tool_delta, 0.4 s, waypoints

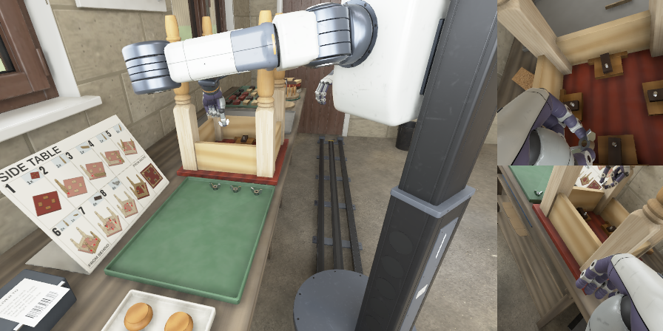R 356 319 1179, 0 99 -14, -93 -5 -37, 60, tips 15 9 124, 21 84 125, 4 85 126, -13 85 122, -28 87 109. L -105 325 948, 19 97 -16, 18 -19 -96, 5, tips 16 -33 123, 16 -61 125, 7 -45 63, -10 -43 56, -22 -41 51. Base. Camera 1284, -2 47 88, 100 3 0

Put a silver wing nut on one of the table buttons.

R500500500500500500501t500500500i500500500m500500500r500501500l500500500 L525437504486513451495t500490497i501510497m500501500r500500500l501501500
